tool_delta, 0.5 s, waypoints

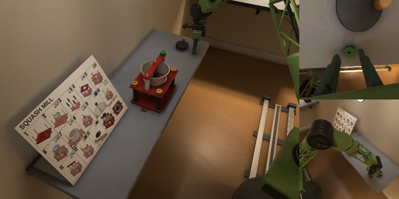R 280 822 1224, 0 100 0, 24 0 97, 40. Base. Camera 855, 1 72 70, 100 -1 0

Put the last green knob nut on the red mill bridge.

R499499527500500500500 B500500500
